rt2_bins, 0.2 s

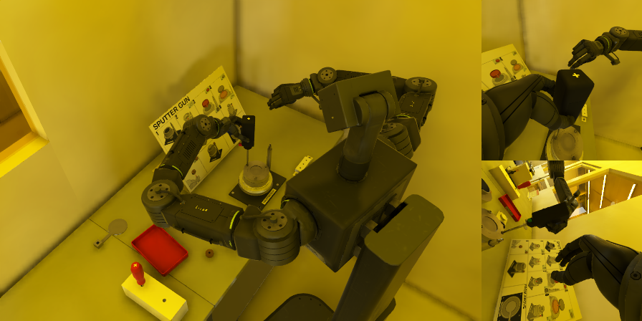R 526 -245 275, 56 35 -75, 9 88 47, 16, tips 13 25 105, 19 54 105, 6 54 105, -8 34 55, -17 32 50. L 488 -82 271, -56 -51 -65, -70 72 3, 37, tips 13 -15 104, 19 -64 105, 5 -64 105, -9 -36 47, -18 -35 43. Base. Camera -237 588 1249, 50 -44 -75, -66 -75 0

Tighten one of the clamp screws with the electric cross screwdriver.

0 128 128 128 128 128 128 204 128 128 128 128 128 128 128 128 128 128 128 128 128 128 128 128 128 128 128 128 128 187 128 128 128 128 128 128 128 128 128 128 128 128 128 128 128 128 128 128
